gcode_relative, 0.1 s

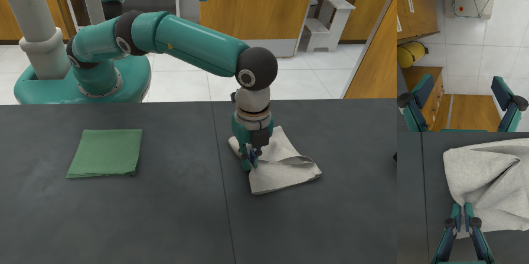R 514 -609 898, 10 -4 -99, 97 21 9, 6. L 435 -53 1090, 0 0 -100, 0 100 0, 96. Camera 368 -983 1350, 5 73 -69, 100 -5 2

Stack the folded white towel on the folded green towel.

T1 G91 G1 X-4.3 Y0.1 Z13.6 A-1.0 B0.8 C-0.5 S4.7
